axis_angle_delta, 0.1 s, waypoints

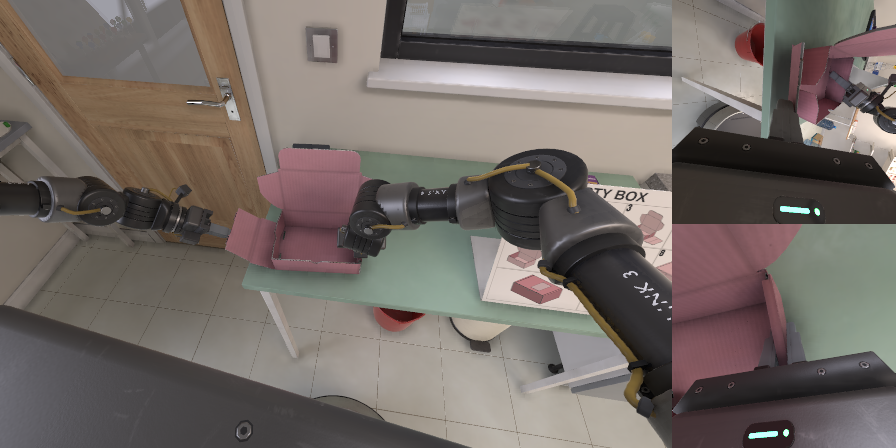R 557 69 883, 50 10 -86, 20 -98 0, 9. L 466 379 925, 30 -71 -64, -4 -68 73, 0. Base. Camera 122 19 1533, 58 15 -80, 25 -97 0

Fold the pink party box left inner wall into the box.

right position: 0.0 0.0 -0.3; rotation: -0.07 -0.99 0.14 1.4; gripper: 0.0
left position: 1.4 -6.6 4.7; rotation: 0.95 0.21 0.22 15.1; gripper: 0.1
base: 0.0 0.0 0.0
